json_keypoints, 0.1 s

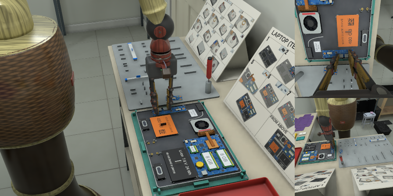R 498 -105 891, 0 -2 -100, -100 -10 0, 33. Camera 384 -1005 1539, 6 82 -56, 99 -10 -5
{"arm": {"points": [498.6, -103.3, 1011.5, 524.6, -102.8, 891.4, 472.2, -108.0, 891.6]}}

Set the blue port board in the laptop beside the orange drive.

{"arm": {"points": [498.9, -102.9, 1011.0, 532.4, -101.5, 890.9, 465.1, -108.1, 891.1]}}
